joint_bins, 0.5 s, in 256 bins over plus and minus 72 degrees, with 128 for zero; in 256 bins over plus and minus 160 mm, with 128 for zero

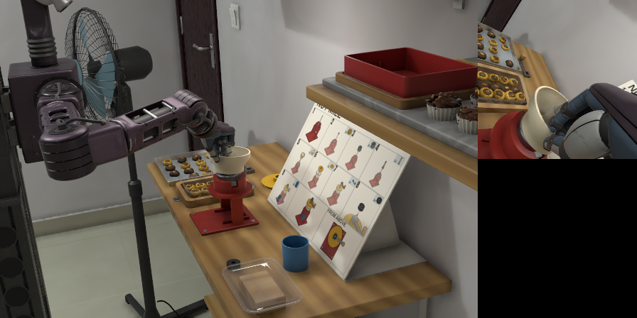R joints 90 96 -85 124 109 -49 -23, 391 -279 182, 14 13 -98, 70 69 19, 0, tips 13 35 103, 19 44 105, 5 43 106, -9 36 47, -18 35 43. Torso joints 626. Base. Camera 51 -1515 666, 28 89 -36, 95 -32 -6

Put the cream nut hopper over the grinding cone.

126 134 123 132 132 144 117 1 128 128 129 128 128 128 128 127 127 128 128 128 128 128 128 128 128 128 128
